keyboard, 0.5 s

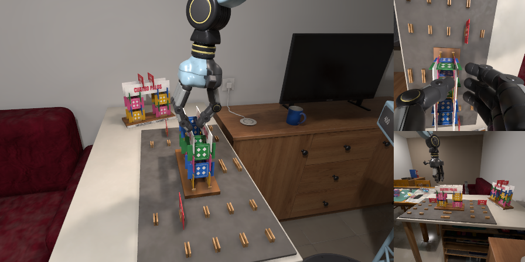R -4 278 587, -12 99 -3, -97 -12 -21, 16, tips 0 -21 176, 30 18 178, 0 19 178, -30 19 178. Base. Camera 552, 1 47 88, 100 -2 0

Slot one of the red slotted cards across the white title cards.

> a25 f86 s89 e1
